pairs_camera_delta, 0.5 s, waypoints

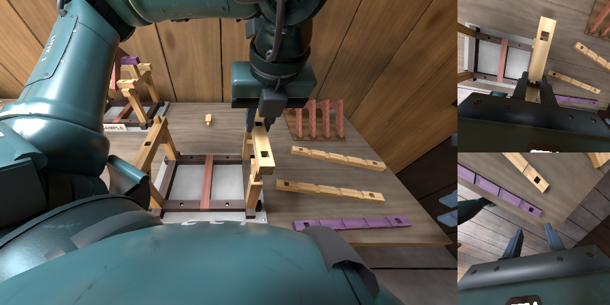R 452 117 311, 1 68 74, 72 -52 47, 44. L 59 -55 311, 0 45 89, 100 0 0, 23. Base. Head 30 48. Camera 430, 0 -67 -74

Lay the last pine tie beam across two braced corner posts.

R: position x=+0 y=+0 z=+0 | L: position x=-2 y=+7 z=+9 rotation rx=-0.2 ry=+0.1 rz=+0.0 grip=-23 | base forward=+0 left=+0 turn_left=+0.0
